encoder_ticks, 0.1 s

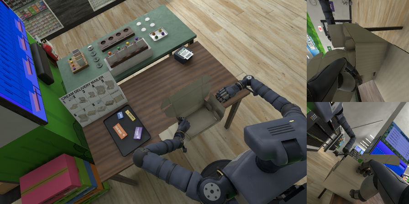R joints 20 40 -19 72 128 -84 -95, 478 -216 917, 4 74 -67, 3 67 74, 56, tips 15 13 125, 21 81 126, 4 86 125, -13 82 122, -28 84 109. L joints 89 35 -141 109 -40 -37 67, 528 94 865, 80 -1 -60, 1 100 0, 0, tips 15 -39 124, 22 -51 126, 4 -51 124, -13 -46 120, -28 -49 109. Torso joints 750. Base. Camera 67 300 2111, 50 -9 -86, -49 -85 -19
2279,2499,1831,2871,3506,1088,968,56,15,13,125,21,81,126,4,86,125,-13,82,122,-28,84,109,3057,2441,442,3285,1597,1628,2814,0,15,-39,124,22,-51,126,4,-51,124,-13,-46,120,-28,-49,109,750,0,0,2048

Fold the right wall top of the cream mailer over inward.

2272,2458,1813,2918,3473,1149,993,71,15,6,125,21,87,126,4,97,125,-13,89,122,-27,87,109,3051,2438,441,3272,1599,1646,2825,0,19,-69,109,19,-32,117,4,-43,120,-13,-47,122,-27,-49,109,749,0,0,2048
